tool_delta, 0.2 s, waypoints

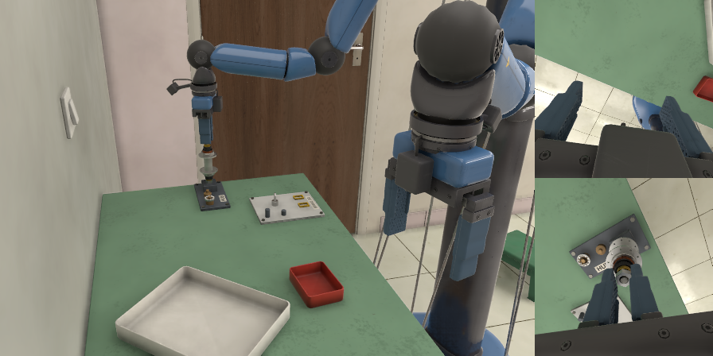R -167 468 1286, 0 100 0, 8 0 100, 18. L 180 304 484, 0 100 0, -48 0 88, 94. Base. Camera 631, 0 42 91, 100 0 0

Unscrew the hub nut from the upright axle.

R501500496500500501509 L500500500 B499500500
